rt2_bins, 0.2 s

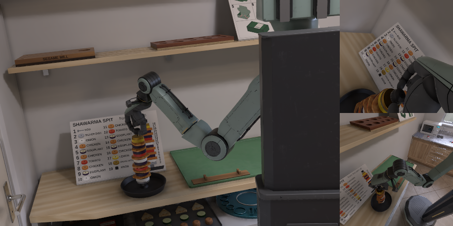R 363 564 1130, 4 -4 -100, 73 69 0, 21, tips 23 28 130, 23 83 130, 8 53 78, -14 51 69. Base. Camera -1034 226 1617, 95 13 -28, 11 -99 -9

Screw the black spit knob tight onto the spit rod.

0 128 129 128 123 124 196 207 128 130 128 129 127 129 128 129 131 128 127 131 128 128 128
